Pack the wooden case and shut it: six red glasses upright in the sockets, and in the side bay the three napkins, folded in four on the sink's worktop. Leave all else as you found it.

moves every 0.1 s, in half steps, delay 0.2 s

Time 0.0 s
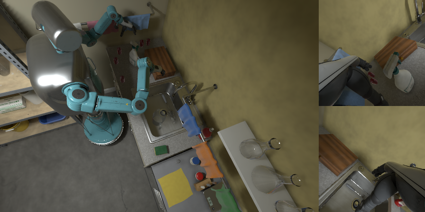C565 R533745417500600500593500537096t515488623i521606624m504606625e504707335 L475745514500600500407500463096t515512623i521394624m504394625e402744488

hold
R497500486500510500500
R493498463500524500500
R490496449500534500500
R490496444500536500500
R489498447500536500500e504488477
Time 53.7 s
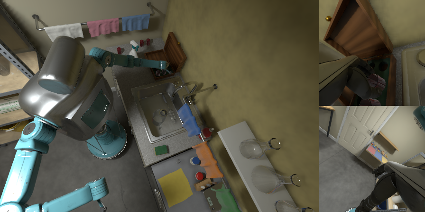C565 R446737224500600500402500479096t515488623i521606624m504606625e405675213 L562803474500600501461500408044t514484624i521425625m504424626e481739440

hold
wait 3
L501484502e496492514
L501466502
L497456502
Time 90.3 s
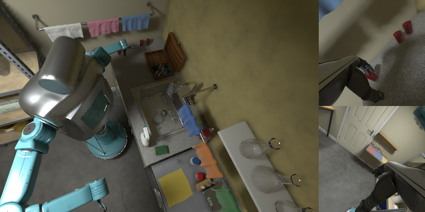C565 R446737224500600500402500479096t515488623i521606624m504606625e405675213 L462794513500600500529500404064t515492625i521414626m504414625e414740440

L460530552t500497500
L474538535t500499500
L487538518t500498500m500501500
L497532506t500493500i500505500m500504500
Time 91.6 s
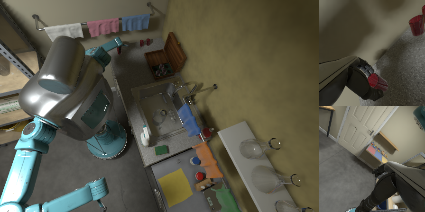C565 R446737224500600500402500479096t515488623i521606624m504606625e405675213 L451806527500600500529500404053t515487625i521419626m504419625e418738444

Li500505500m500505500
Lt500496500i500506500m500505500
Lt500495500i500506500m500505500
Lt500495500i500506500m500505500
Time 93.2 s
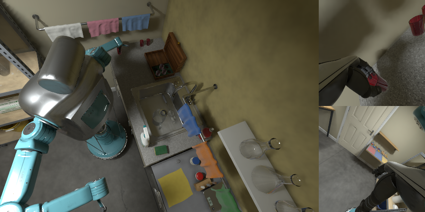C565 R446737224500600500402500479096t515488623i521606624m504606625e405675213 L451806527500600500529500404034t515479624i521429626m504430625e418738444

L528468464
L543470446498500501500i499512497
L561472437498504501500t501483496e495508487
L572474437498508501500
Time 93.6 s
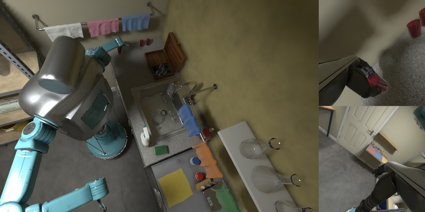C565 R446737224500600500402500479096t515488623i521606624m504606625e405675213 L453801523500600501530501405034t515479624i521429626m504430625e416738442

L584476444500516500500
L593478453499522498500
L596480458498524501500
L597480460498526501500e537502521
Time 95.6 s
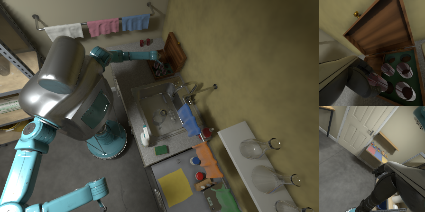C565 R446737224500600500402500479096t515488623i521606624m504606625e405675213 L542791483498600500462499408034t515479624i521429626m504430625e460741449

L500514500
Lt502483496m500505498
L500500500
hold
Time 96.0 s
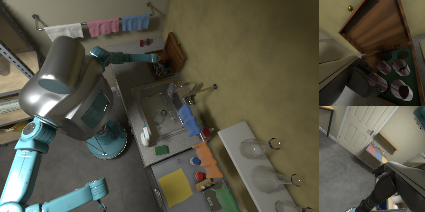C565 R446737224500600500402500479096t515488623i521606624m504606625e405675213 L542797483499600500461500408034t515479624i521429626m504430625e460742447

hold
L497500499
L497502499
L499506498
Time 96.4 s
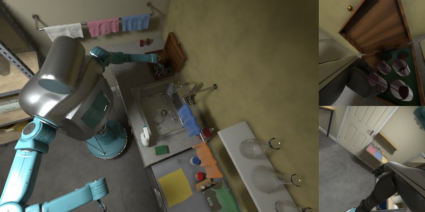C565 R446737224500600500402500479096t515488623i521606624m504606625e405675213 L542797483500600500461500408034t516478624i521429626m504430625e460742447

L499512498
L500514500
L500514500
L500514500
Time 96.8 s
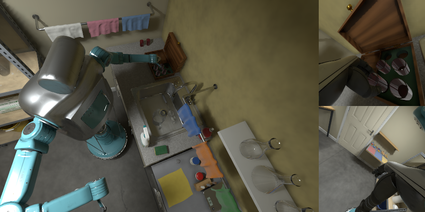C565 R446737224500600500402500479096t515488623i521606624m504606625e405675213 L542798482500600500461500408034t516478624i521429626m504430625e460743447

L499516498
L500516500
L500516500
hold
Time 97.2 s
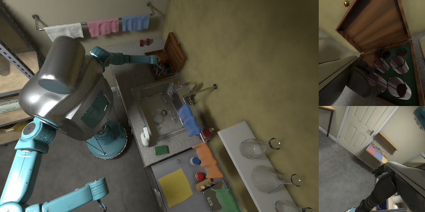C565 R446737224500600500402500479096t515488623i521606624m504606625e405675213 L542801482500600500461500408034t516478624i521429626m504430625e461743446

hold
hold
L500500500t500492499i500506499m500503500
Lt500499500i500501500m500501500
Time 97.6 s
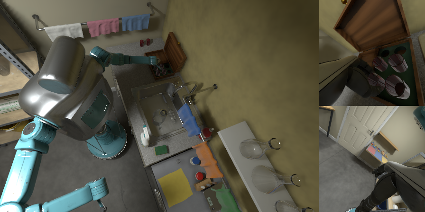C565 R446737224500600500402500479096t515488623i521606624m504606625e405675213 L542804482500600500461500408034t516478624i521429626m504430625e461744445

Lt500501500i500499500m500499500
Lt500501500i500498500m500498500
Lt500501500i500498500m500497500
Lt500502500i500497500m500497500
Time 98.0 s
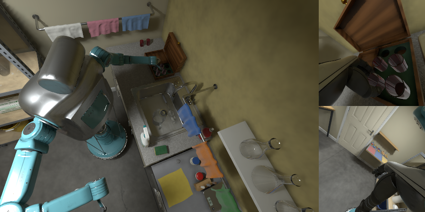C565 R446737224500600500402500479096t515488623i521606624m504606625e405675213 L542804482500600500461500408037t516481625i522428626m504430625e461744445

Lt500508500i500491500m500491500
hold
Lt500505500
hold
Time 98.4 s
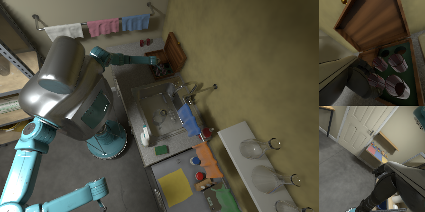C565 R446737224500600500402500479096t515488623i521606624m504606625e405675213 L542804482500600500461500408047t515485625i522422626m504423625e461744445

hold
Li499500500m501499500
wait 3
L500486500
L498468501500498500500
L494452506503494501500
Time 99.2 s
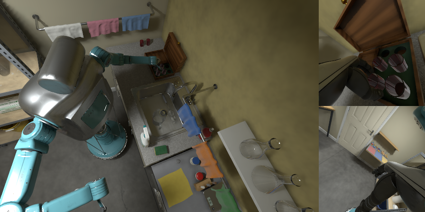C565 R446737224500600500402500479096t515488623i521606624m504606625e405675213 L542804482500600500461500408055t515488625i521418626m505419625e461744445

L486448512506488503500t500501500i500499500m500499500e495488516
L477460517510480506500e500492512
L470478521513474507500m500498500e504498503
L470488524515472506500t500501500
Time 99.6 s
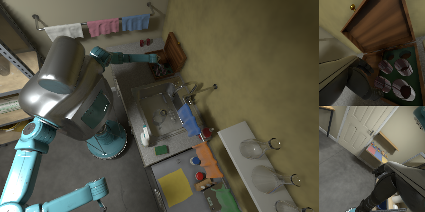C565 R446737224500600500402500479096t515488623i521606624m504606625e405675213 L541795484499600502465502406055t515488625i521418626m505419625e460742447

L470492524516472507500t500501500i500499500
L471494523514472508500
L475492521513474507500t500501500i500498500m500499500
L477492517512478505500
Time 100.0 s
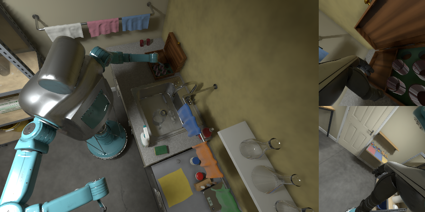C565 R446737224500600500402500479096t515488623i521606624m504606625e405675213 L534791489493599512484511402057t515489625i521417626m505417625e460742447

L481494515509482504500
L488496511506488503500
L490498508505492502500
hold
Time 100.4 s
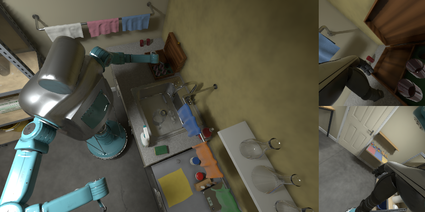C565 R446737224500600500402500479096t515488623i521606624m504606625e405675213 L529790493487598518500518402059t515490625i521416626m505416625e462742446

L498500501501498502500
hold
hold
L500500500 B499501500
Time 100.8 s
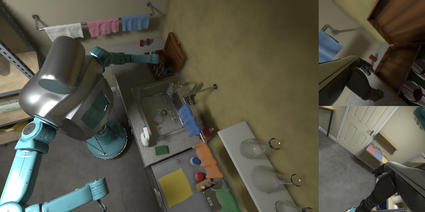C565 R446737224500600500402500479096t515488623i521606624m504606625e405675213 L527789494485597520504521402059t515490625i521416626m505416625e463742446

B494506500
B484516500
B474527500
B466535500
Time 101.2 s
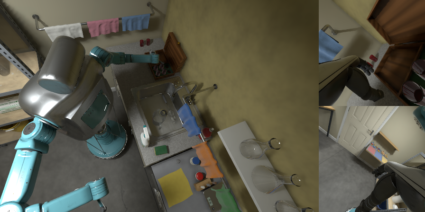C565 R445737225500600500402500479096t515488623i521606624m504606625e404675214 L527789495485597520504521402059t515490625i521416626m505416625e463742447

B462539500
B463539500
B467534500
B475526500
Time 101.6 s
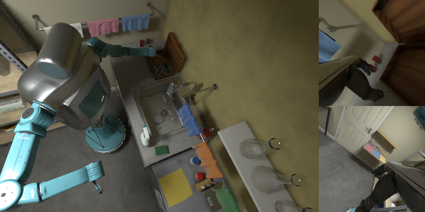C565 R438737244500600500402500479096t515488623i521606624m504606625e397675232 L520789514485597520504521402059t515490625i521416626m505416625e456742466

B485515500
hold
hold
hold
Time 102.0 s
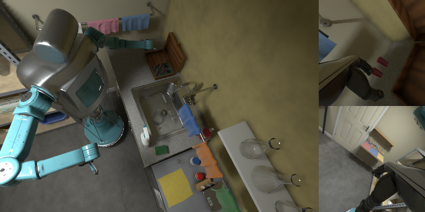C565 R432736261500600500402500479096t515488623i521606624m504606625e391675248 L514790530485597519504520402059t515490625i521416626m505416625e450742481

hold
hold
hold
hold
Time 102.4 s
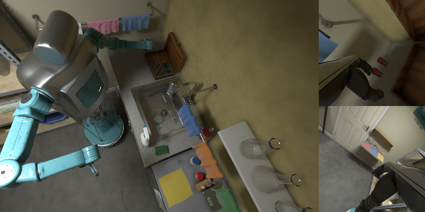C565 R432737259500600500402500479096t515488623i521606624m504606625e391675248 L514789528485597520503521402059t515490625i521416626m505416625e450742481

hold
hold
hold
hold
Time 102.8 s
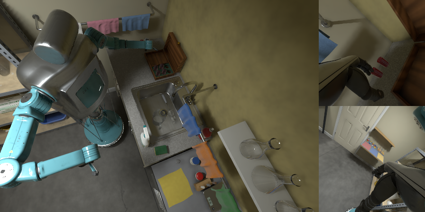C565 R432737259500600500402500479096t515488623i521606624m504606625e391675248 L514789529485597520504521402059t515490625i521416626m505416625e450742481

R500504500
R500510500e500514500 L500498500e499508503
R500516500e499522498 L500498500e498514505
R500522500e499526498 Le497518506
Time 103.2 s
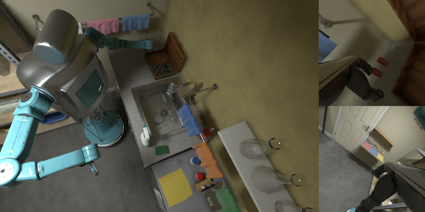C565 R432737259500600500402500479096t515488623i521606624m504606625e391675248 L514789529485597520504521402059t515490625i521416626m505416625e450742481

R500526500e500526500 Le499520507
R500532500e500532500 Le499526507
R500534500e500536500 Le500528509
R500538500e502538499 Le500530509
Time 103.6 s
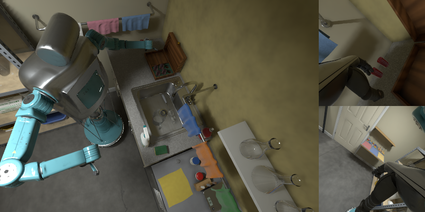C565 R432742259500600500402500479096t515488623i521606624m504606625e391682247 L514789529485597520504521402059t515490625i521416626m505416625e449747483

R500540500e502540499 Le501530511
R500542500e501542497 Le501532511
R502542499e501544497 Le503532510
R502544499e501544497 Le503530510
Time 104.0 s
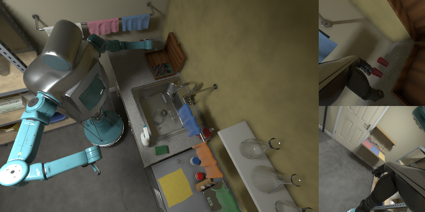C565 R432750259500600500402500479096t515488623i521606624m504606625e391688247 L514789529485597520503521402059t515490625i521416626m505416625e449752484

R500544500e501542497 Le505530509
R500544500e501540497 Le505530509
R500540500e501540497 Le506530510
R500536500e501542497 Le506530510
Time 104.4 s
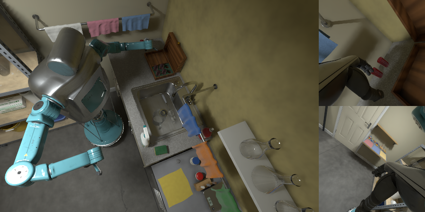C565 R432759259500600500402500479096t515488623i521606624m504606625e392697247 L514789529485597520503521402059t515490625i521416626m505416625e450759486

R500534500e499538498 Le507526508
R500530500e501532497 Le506522506
R500524500e499526498 Le505518504
R498520501e499520498 L500502500e505514504
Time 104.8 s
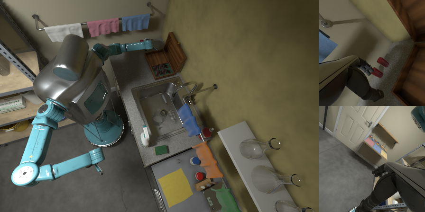C565 R432767259500600500402500479096t515488623i521606624m504606625e392706246 L514789529485597520503521402059t515490625i521416626m505416625e451765488

R500514500e500514500 L500502500e504508503
R500510500 Le501506502
R500504500
hold
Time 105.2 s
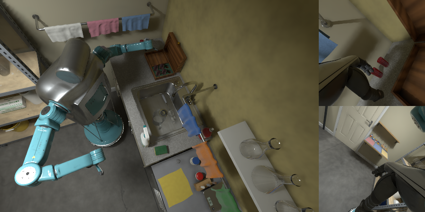C565 R432771259500600500402500479096t515488623i521606624m504606625e392710246 L514789529485597520503521402059t515490625i521416626m505416625e452768489

hold
hold
L497508515
L492514532
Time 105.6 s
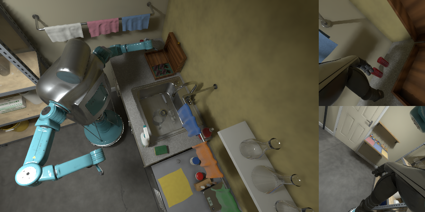C565 R432772259500600500402500479096t515488623i521606624m504606625e392711246 L514789529485597520503521402059t515490625i521416626m505416625e452768489

L486520549
L483524564
L478526576
L475526583
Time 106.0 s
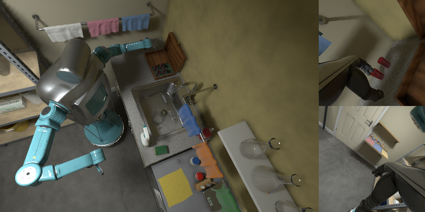C565 R432772259500600500402500479096t515488623i521606624m504606625e392711246 L512792536485597520504520402059t515490625i521416626m505416625e450768489

L474526581
L475526574
L480532555e490492508
L485538536i500501500m500501500
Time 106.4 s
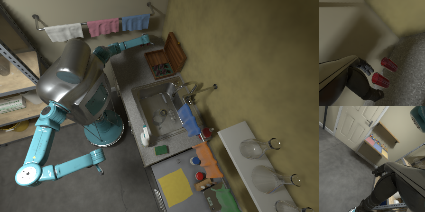C565 R432772259500600500402500479096t515488623i521606624m504606625e392711246 L507798553485597519504520402059t515490625i521416626m505416625e448767491

L492536518t500496500
L497530506t500500499
L500518500
Lt500502500
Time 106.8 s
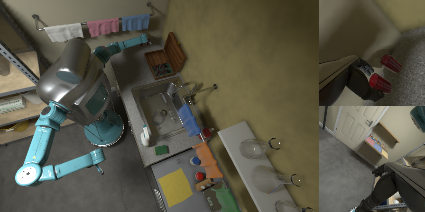C565 R432772259500600500402500479096t515488623i521606624m504606625e392711246 L504805560485597520504520402057t515489625i521416626m505417625e447766492

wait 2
Lt500495500i500504500m500505500
hold
Li500504500m500505500
Lt500496500i500505500m500505500
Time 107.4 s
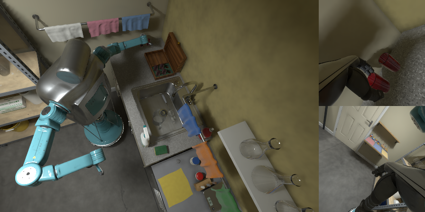C565 R432772259500600500402500479096t515488623i521606624m504606625e392711246 L504807560485597520504521402057t515489625i521417626m505418625e447767491

Lt500496500i500505500m500505500
Lt500496500i500506500m500505500
Lt500496500i500506500m500505500
Lt500496500i500507500m500505500
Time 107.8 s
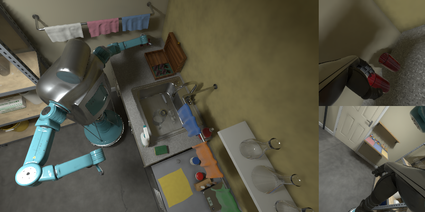C565 R432772259500600500402500479096t515488623i521606624m504606625e392711246 L504806560485597520503521402045t515484624i521423626m505424625e447767491

Lt500496500i500507500m499505500
Lt500501500i500502499m499502500
Lt500494499i500505498m500501499
Lt501487498i500508498m500502499
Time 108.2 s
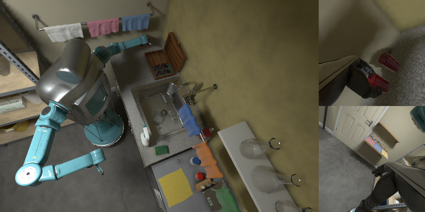C565 R432772259500600500402500479096t515488623i521606624m504606625e392711246 L504806560485597520504521402037t515481625i521429626m504430626e447767491

Lt501482496i500511497m500504498
Li500510498m500504499
Lt501483497i500512498m500505499
Lt501484497
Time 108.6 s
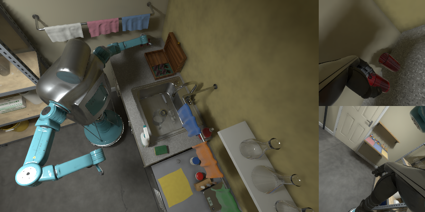C565 R432772259500600500402500479096t515488623i521606624m504606625e392711246 L504806560485597520503521402035t515480624i521430625m504430625e447767491

hold
Li499512497
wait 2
L502486492
L508472482
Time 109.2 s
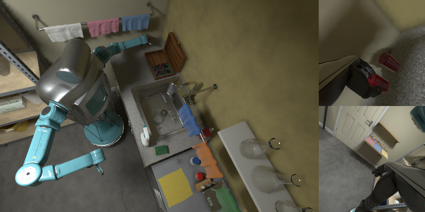C565 R432772259500600500402500479096t515488623i521606624m504606625e392711246 L504806560485597520504521402034t515480624i522430626m504431625e447767491

L516458463
L525452447502502499500
L540450437500504500500
L553452434500508500500
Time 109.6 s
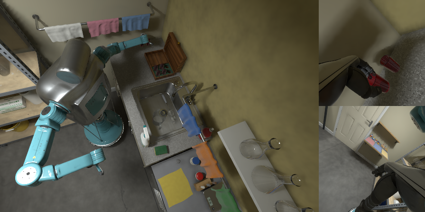C565 R432772259500600500402500479096t515488623i521606624m504606625e392711246 L506801556485597520504521402034t515480624i521431626m504431625e447767491

L567454435500512500500e540482503
L573462439498512501500e548478503
L578472438498514501500e555480499
L579482436498516501500t502483496i499511497e553484493
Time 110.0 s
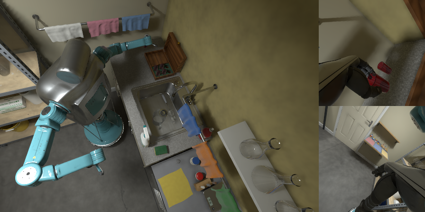C565 R432772259500600500402500479096t515488623i521606624m504606625e392711246 L517791542487597522498522402034t515480624i521431626m504431625e452766491

L579488433500516500500e553486489
L578492434499516498500e555486483
L578494434499516498500
L580490435499516498500
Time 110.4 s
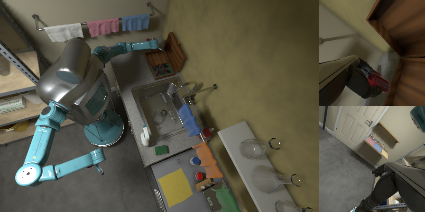C565 R432772259500600500402500479096t515488623i521606624m504606625e392711246 L533787529488597523487521403034t515480624i521430626m504431625e464762490

L578494434500516500500
L578494434499516498500
L579494431499516498500
L575494429499516498500
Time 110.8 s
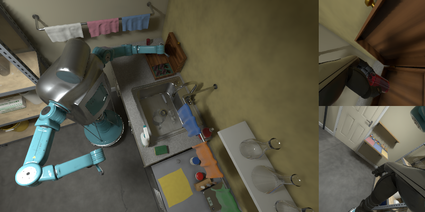C565 R432772259500600500402500479096t515488623i521606624m504606625e392710246 L550785515491597524476521405034t516480624i521430626m504431625e476759484

L566498422500514500500
L556500416500510500500
L548504414499508498500
L539508419499506498500
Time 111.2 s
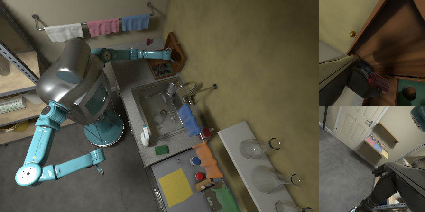C565 R432772259500600500402500479096t515488623i521606624m504606625e392710246 L565785500494597525467521408034t516480624i521430626m504431625e489759473

L531520432500504500500
L524534448500504500500
L513544470
L505542488
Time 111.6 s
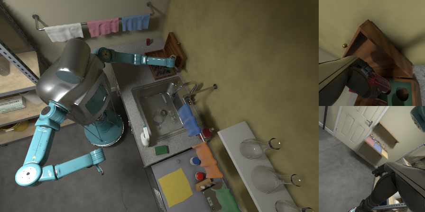C565 R432772259500600500402500479096t515488623i521606624m504606625e392710246 L574787483495597525463521410034t516480624i521430626m504431625e496759461

L499536498
L499526498
L500514500
hold
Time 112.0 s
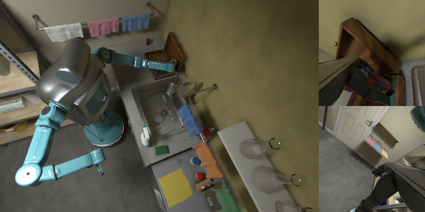C565 R432772259500600500402500479096t515488623i521606624m504606625e392710246 L576795479495597525462521410034t516480624i521430626m504431625e497761457

hold
hold
L500502500
L500506500
L499510498
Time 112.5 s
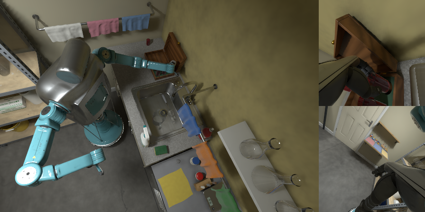C565 R432772259500600500402500479096t515488623i521606624m504606625e392710246 L576797479495597525462521410034t516480624i521430626m504431625e496762457

L499512498
L500512500
L500514500
L500516500
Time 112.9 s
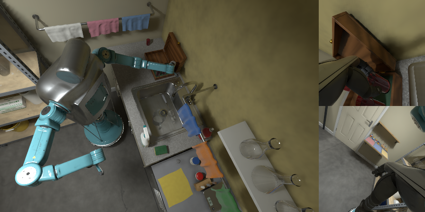C565 R432772259500600500402500479096t515488623i521606624m504606625e392710246 L576799479495597525461521410034t516480624i521430626m504431625e496762456

L500516500
L500516500
L500514500
L500510500
